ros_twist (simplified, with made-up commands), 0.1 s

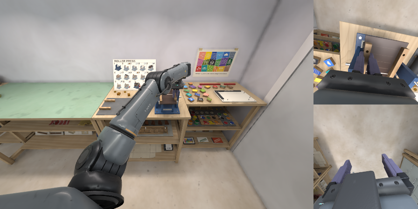R 420 -330 260, 0 0 -100, 0 -100 0, 94. L 404 790 151, 0 -1 -100, -99 11 0, 15. Base. Head 83 36. Camera 171 87 604, 10 80 -59, 99 -12 0

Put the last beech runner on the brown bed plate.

right_twist: {linear: {x: 0.000, y: 0.000, z: 0.000}, angular: {x: 0.00, y: 0.00, z: 0.00}}
right_gripper: {position: 0.094}
left_twist: {linear: {x: 0.000, y: 0.000, z: 0.000}, angular: {x: 0.00, y: 0.00, z: 0.00}}
left_gripper: {position: 0.000}
cmd_vel: {linear: {x: 0.000, y: 0.000}, angular: {z: 0.00}}
head: {pan: 0.00, tilt: 0.00}
